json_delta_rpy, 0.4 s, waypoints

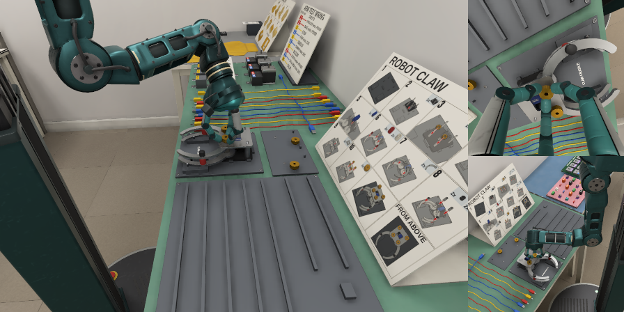R 327 -48 67, 1 1 -100, -10 99 1, 19, tips 0 -17 151, 16 9 151, -15 9 151. Base. Camera 18 -581 446, 43 69 -58, 84 -54 -2

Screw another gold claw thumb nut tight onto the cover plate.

{"arm": {"position": {"x": 0.9, "y": -0.9, "z": 0.8}, "rotation": {"roll": -0.2, "pitch": 0.5, "yaw": -19.2}, "thumb": {"thumb_x": 0.0, "thumb_y": -1.3, "thumb_z": 0.2}, "index": {"index_x": 1.1, "index_y": 0.1, "index_z": 0.1}, "middle": {"middle_x": -1.1, "middle_y": 0.0, "middle_z": 0.1}}}
